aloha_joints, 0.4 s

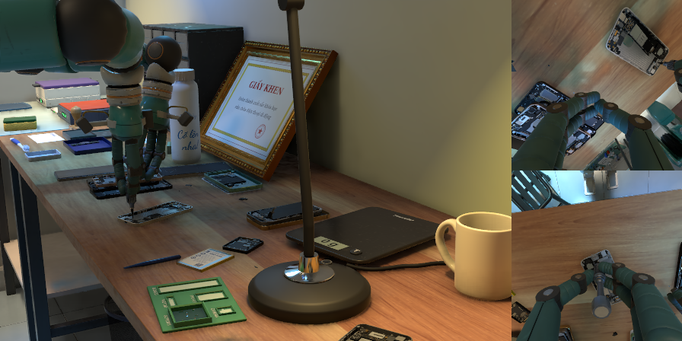R joints 111 53 -84 102 92 -80 -13, 499 -89 65, 0 0 -100, 7 100 0, 4, tips 0 -11 144, 12 10 146, -12 11 146. L joints 103 33 -65 59 -84 96 -90, 564 47 53, -28 -13 -95, -70 -65 29, 0, tips 0 5 145, 12 -3 147, -12 -5 146. Torso joints 383. Base. Camera 172 -1256 391, 43 87 -25, 90 -45 -2
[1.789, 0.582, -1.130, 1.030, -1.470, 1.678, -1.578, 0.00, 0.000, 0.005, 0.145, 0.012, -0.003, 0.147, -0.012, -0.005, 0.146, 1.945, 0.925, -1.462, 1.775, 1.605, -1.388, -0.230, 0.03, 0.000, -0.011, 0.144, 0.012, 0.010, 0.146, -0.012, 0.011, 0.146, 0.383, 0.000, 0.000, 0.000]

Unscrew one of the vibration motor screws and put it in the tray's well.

[1.792, 0.583, -1.129, 1.030, -1.470, 1.680, -1.577, 0.00, 0.000, 0.003, 0.144, 0.012, -0.001, 0.146, -0.012, -0.004, 0.145, 1.936, 0.917, -1.449, 1.758, 1.599, -1.400, -1.082, 0.00, 0.000, 0.009, 0.134, 0.012, -0.006, 0.138, -0.012, -0.008, 0.137, 0.382, 0.000, 0.000, 0.000]
